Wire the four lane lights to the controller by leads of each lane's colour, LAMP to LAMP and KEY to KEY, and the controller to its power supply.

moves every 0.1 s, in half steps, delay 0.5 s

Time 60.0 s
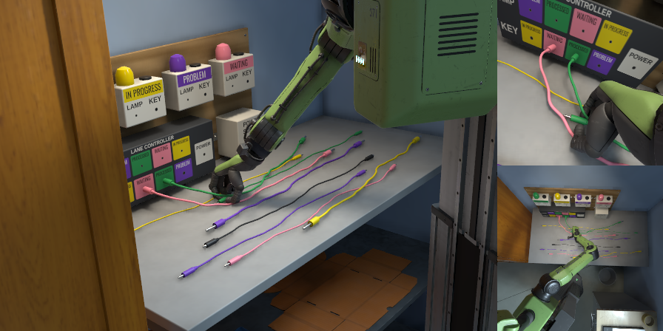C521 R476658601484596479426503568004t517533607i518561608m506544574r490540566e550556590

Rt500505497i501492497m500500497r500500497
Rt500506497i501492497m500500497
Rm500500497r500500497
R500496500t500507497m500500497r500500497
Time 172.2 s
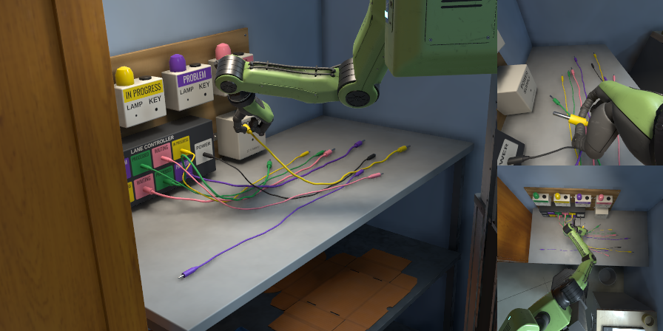C521 R493619619467587536591519537001t517535606i520558608m506544563r490543556e557580580

R499500498
hold
B500500504
B500500515
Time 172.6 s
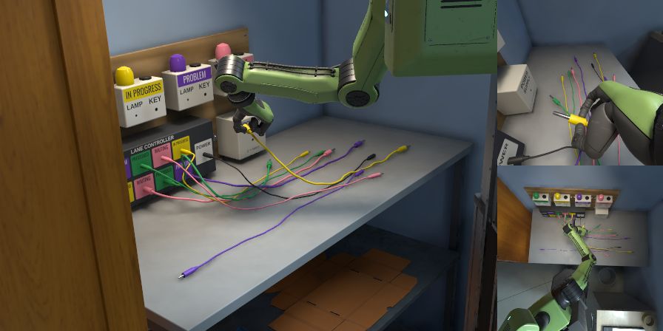C521 R493619619467587536591519537001t517535606i520558608m506545563r490543556e557580580

B500500530
B500500546
R497498497500500500500 B500500558
B500500567
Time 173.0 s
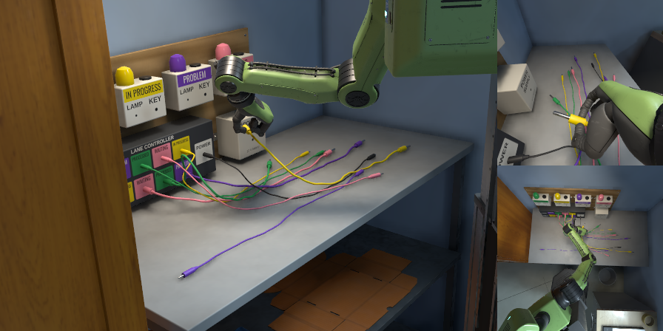C521 R493619619467587536591519537002t518534606i520558608m506545563r490543556e557580580

B500500571
R500500497 B500500572
B500500570
B500500564
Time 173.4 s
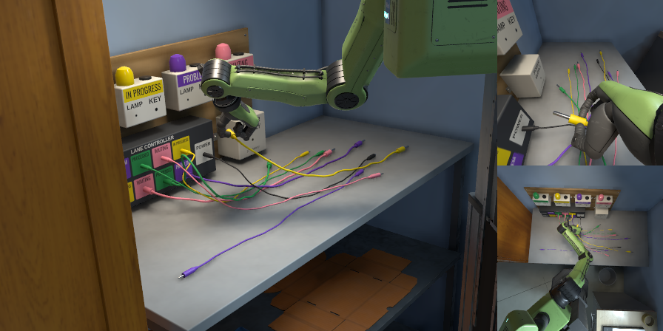C521 R481619609463587532587519546002t517534606i520558608m506545563r490543556e550580578

R500500500 B500500555
B500500542
R501500502 B500500527
Rt504515492
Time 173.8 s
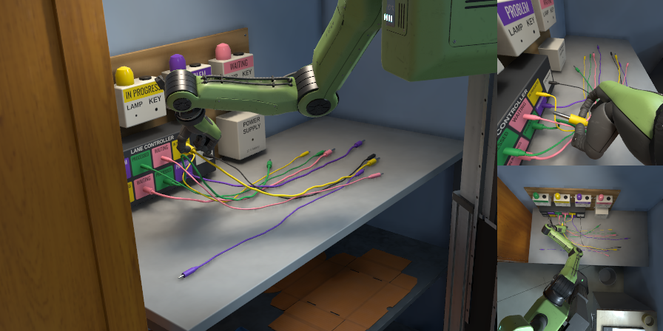C521 R457619584457587524575519563002t518534606i520558608m506545563r490543556e532580568

R503500503
R501500502
hold
hold
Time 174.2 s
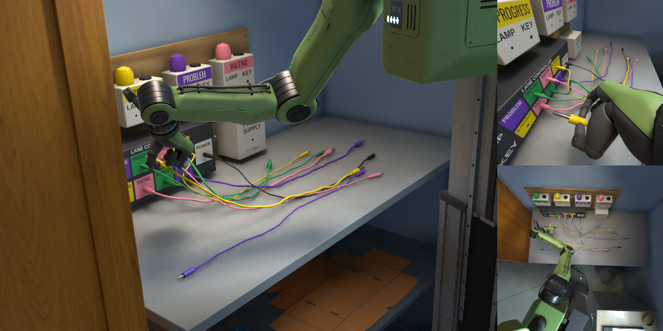C521 R444619564454587517565519574002t518534606i520558608m506545563r490543556e519580558

hold
hold
R500504500
R500514500e500514500
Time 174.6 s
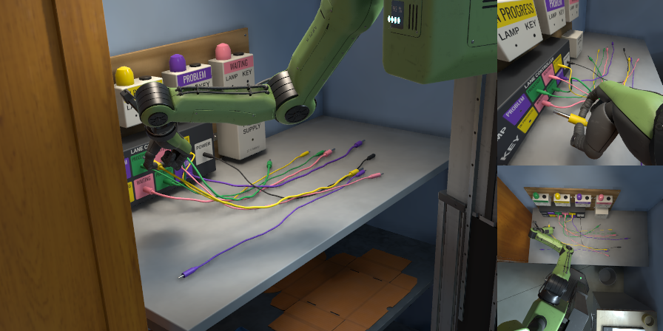C521 R444619563454587517564519574002t519534606i520557608m506545563r490543556e518580557

R500530500e500532500
R502544499e500544500
R500554500e502546499
R500552500e502546499
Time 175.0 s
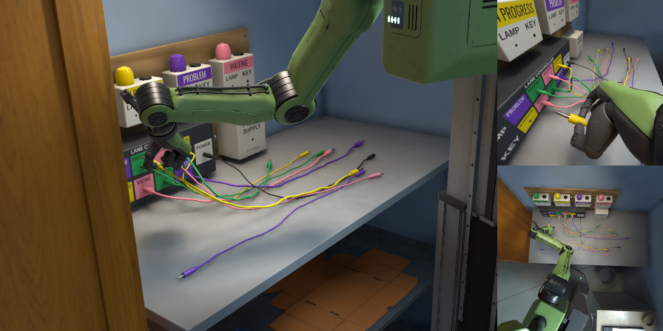C521 R444619563454587517564519574002t519534606i520557608m506545563r490543556e518580557

R500548500e500546500
R500542497e500544500
R499542498e500544500
R499542498e500544500
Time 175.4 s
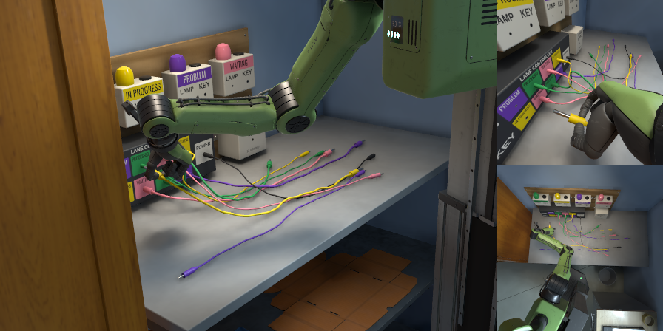C521 R444626563454587517564519574002t519534606i520557608m506545563r490543556e519585557

R500538500e498544501
R500528500e497538503
hold
hold
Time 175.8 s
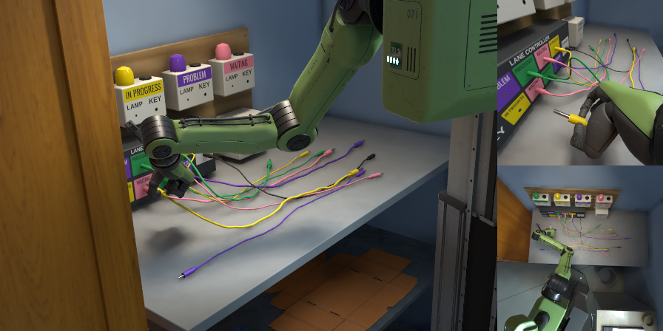C521 R444637563454587517564519574002t519534606i520557608m506545563r490543556e519595557

R502498499
hold
hold
R485506513499502496500
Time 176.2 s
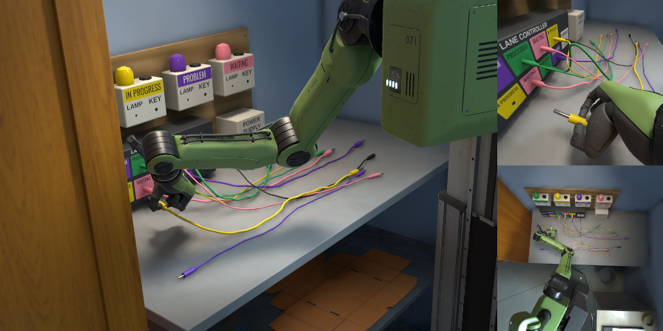C521 R444644563454587517564519574002t519534606i520557608m506545563r490543556e518604557

R471512524499506490500
R462514532497508487500
R462514532497508487500
R465512530495506488500
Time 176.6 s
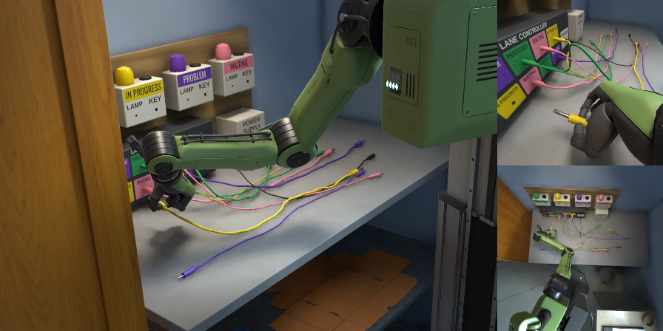C521 R444644563454587517564519574002t519534606i520557608m506545563r490543556e518605557

R471510527494506490500
R477508522495504491500
R483506517495502494500
R491504508497502497500
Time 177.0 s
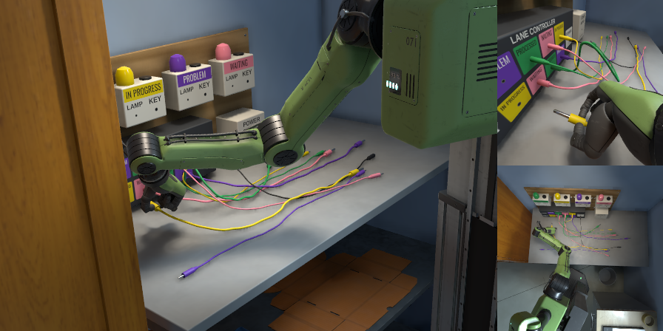C521 R439646567460590518568516572002t519534606i520557608m506545563r490543556e512602555

hold
hold
hold
R492498506500498500500
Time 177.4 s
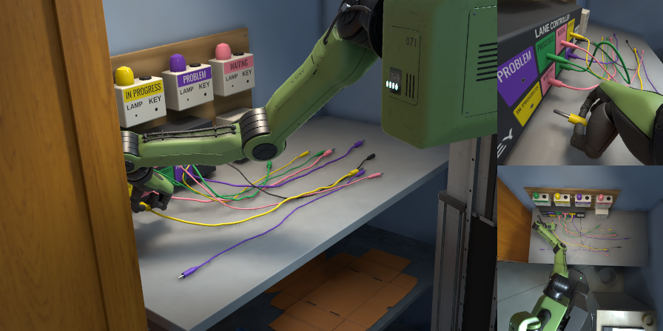C521 R432649573469594515572513568002t519534606i520557608m506545563r490543556e503597551

R485498513500496503500
R480498517498494504500
R483500517500494503500
R483498514500494503500
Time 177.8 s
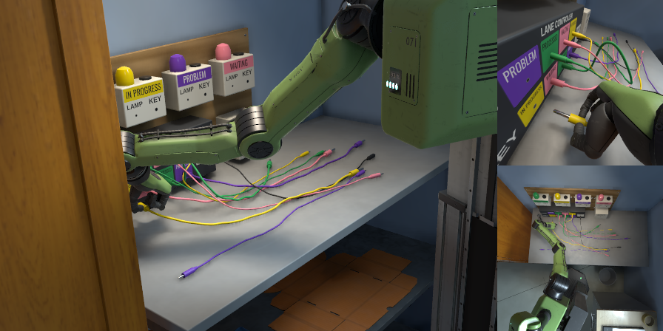C521 R432649574470594514573513567002t519534606i520557608m506545563r490543556e501596550

R486498512500496503500
R491498508
R494500505
R495500504498500501500
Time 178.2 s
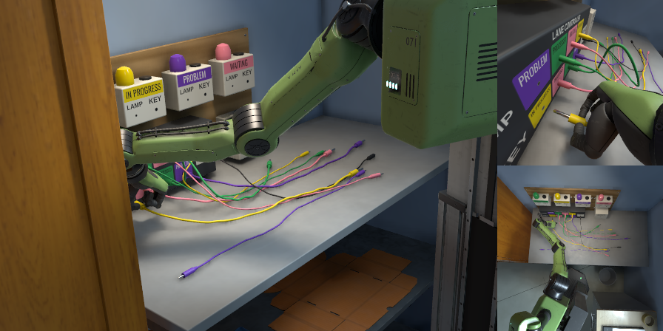C521 R428649577468594513570514570002t519534606i520557608m506545563r490543556e499595550

R495500504
R497496503
R500492503
R498494504
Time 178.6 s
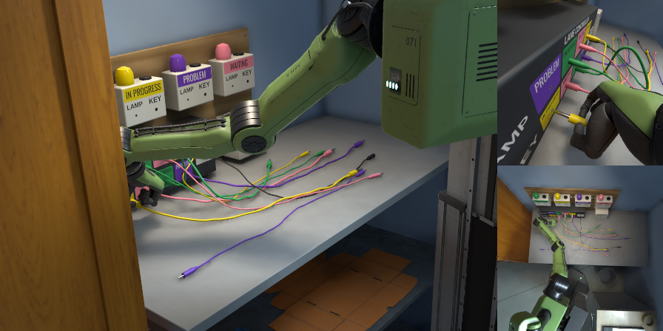C521 R426649579466593512568516571002t519534606i520557608m506545563r490543556e498593551

R497496505
R497498503t502515493i502484489
hold
hold
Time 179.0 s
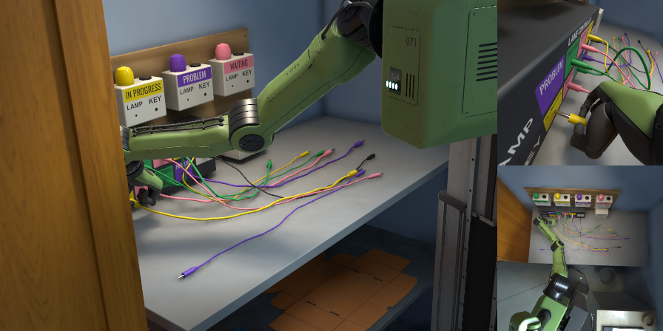C521 R425649579466593511568516571002t519534606i520557608m506545563r490543556e497592551

hold
R498500501t503518490i503482487
R495500504501498502500t504522487i505479484
R492500506500498503500t504522486i505479483
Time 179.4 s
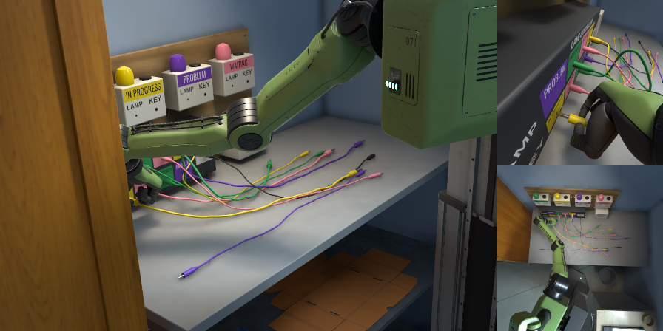C521 R424648580466593511568516571002t519534606i519557608m506545563r490543556e496592551

R491500511t503524485i505477482
R489500512498500501500t504524486
R489500512
R492500506498502501500
hold
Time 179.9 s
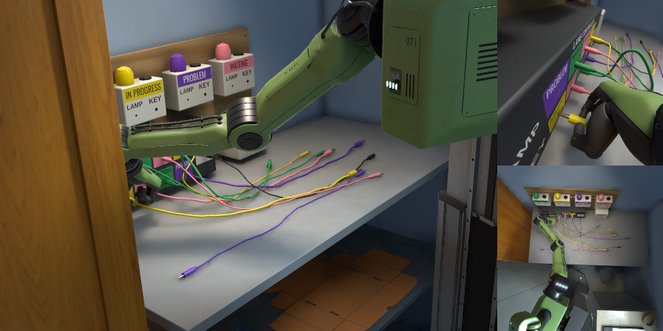C521 R424648580465593511568517572002t519534606i519557608m506545563r490543556e496591551

hold
R494498508500498500500
R489498512500498503500
R486498514500498503500
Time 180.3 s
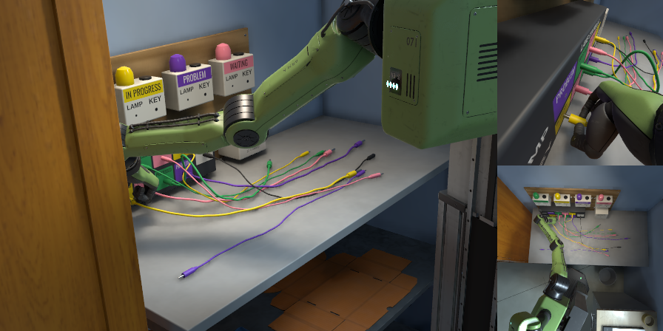C521 R422648582464593510567518572002t519534606i519557608m506545563r490543556e495590551

R486498514500498503500
R486498512498498501500
R488498510498500501500
R489498509
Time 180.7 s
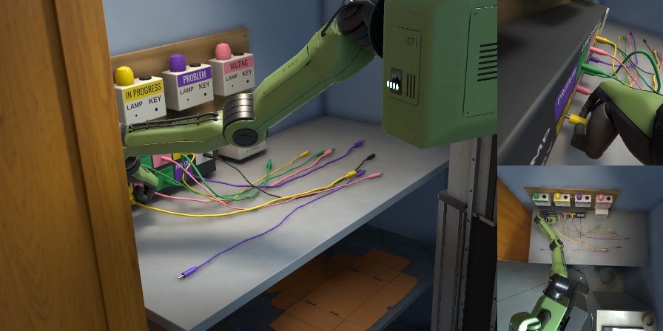C521 R421648583464593509567519572002t518534606i519557608m506545563r490543556e494589551

R488498510500500503500
hold
R489498512t503524484i505477483
hold
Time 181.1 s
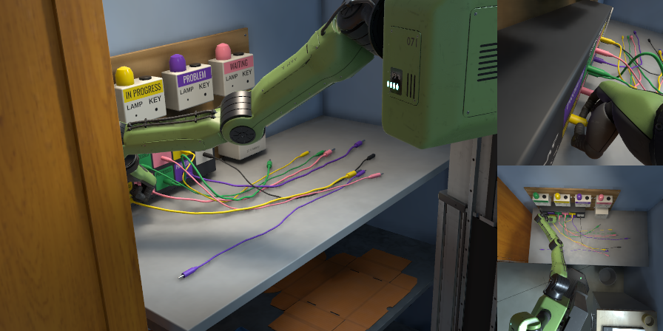C521 R420648584463593508566520573001t518535606i518557608m506545563r490543556e493588551

hold
R497498505t503518489i504482488
R501500502502500499500t501507497i501493497
R501500502t500499500i500501500
R503498500t500498501i500502500
R506490498503500497500t500497500i500503500
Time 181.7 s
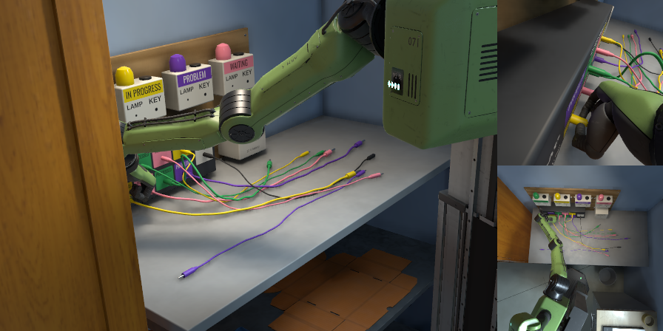C521 R419648585462592508566521572001t517535606i518558608m506545563r490543556e492587550

R514480491505500496500t500496499i500503499
R519470479505500496500t500492499i499508499m500499505r500498504
R521466469506500498500t500496500i499506500m500498507r500497506
R520468465m500498507r500497507
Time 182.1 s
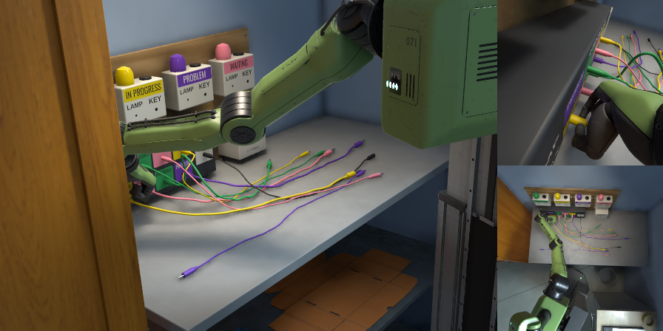C521 R420648584462592509566520572002t517534606i518558608m506545563r490543556e493588551

R518476469m500500506r500499506
R511486483502502499500m500500504
Rm500500503
Rm500500502
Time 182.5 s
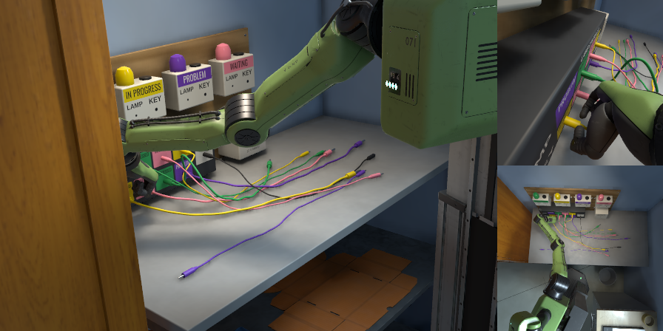C521 R422644583464593511566517573010t517529606i518563608m506545564r490542557e496590552

Rr500500501
R499500498
hold
R505498493501498502500
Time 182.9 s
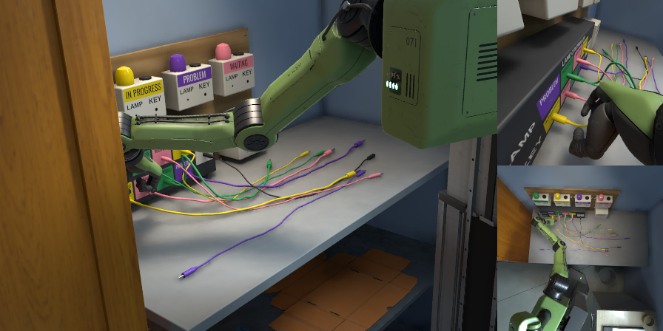C521 R426639577464592514566515573013t517527606i517567608m506544572r490540564e499593553

R517494483505496506500
R529490473509494511500
R542486462509490514500
R551484458509484516500
R558484457509478516500
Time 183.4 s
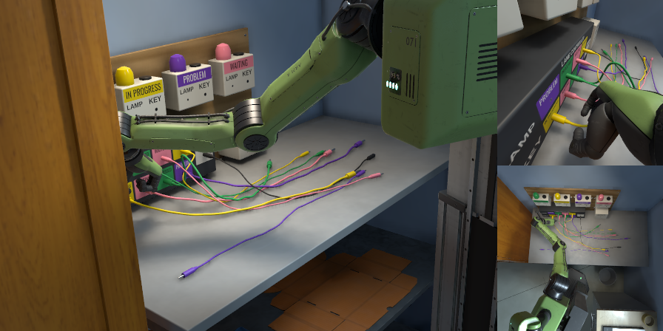C521 R426639577465593514567515573013t517527606i517567608m506544574r490540566e499593553

R565482459509468516500
R569482463509456514500
R570484465512448508500
R567484468513442503500
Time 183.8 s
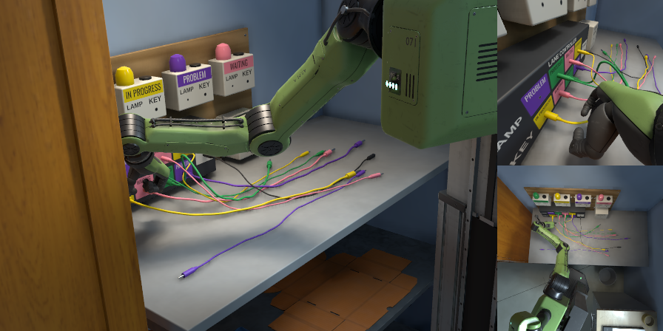C521 R431637572458589516562515577013t517527606i517567608m506544574r490540566e507598557

R561484467514438498500
R557484468516438494500
R555486469518440490500
R554488471517442489500
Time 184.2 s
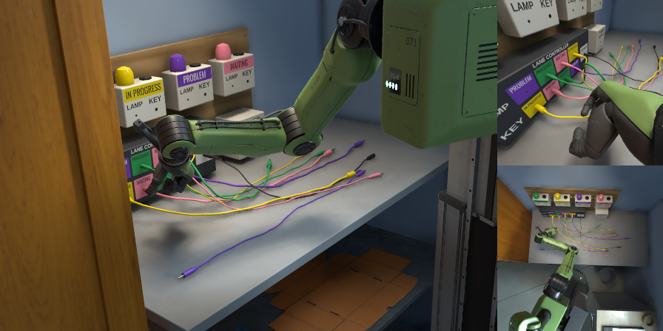C521 R444633563444582511541516590013t517527606i517567608m506544574r490540566e525601568

R551488473517446489500
R544488478515452490500
R537490482511460491500
R530494483506466492500
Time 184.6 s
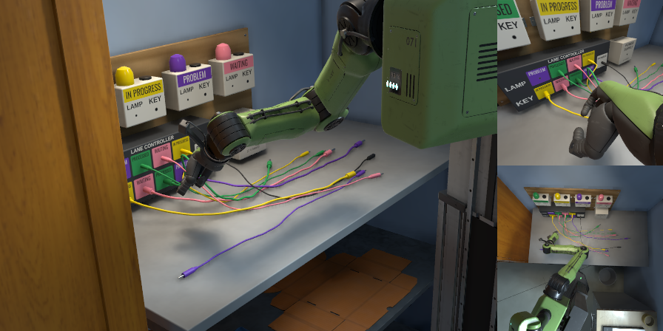C521 R458629556443582494498506600013t517527606i517567608m506544574r490540566e539591583

R526498481504474492500e410386502
R523504478501480492500e426422489
R519506482499486493500e461462491
R511504491e487488497
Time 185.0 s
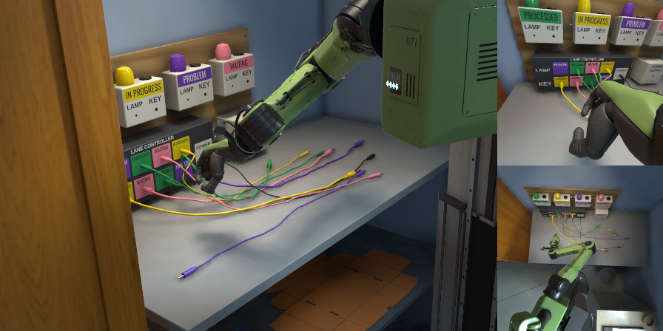C521 R469626551454588485460495591013t517527606i517567608m506544574r490540566e539571596

Re500498500
R501502502
hold
hold
